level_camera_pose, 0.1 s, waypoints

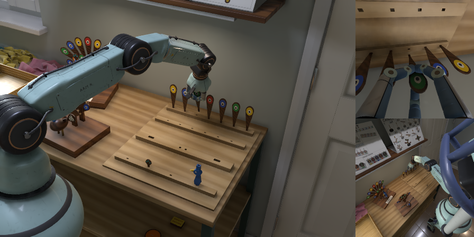R 105 803 1358, -1 91 41, -51 -35 78, 0, tips 0 -6 145, 6 3 146, -10 6 146. Base. Camera 919, 2 56 83, 100 -3 0
R526701590499591541449465578000t500500500i500500500m500500500 B500500500

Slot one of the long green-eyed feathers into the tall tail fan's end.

R526694590499591541448465578000t500510494i486493490m516491490
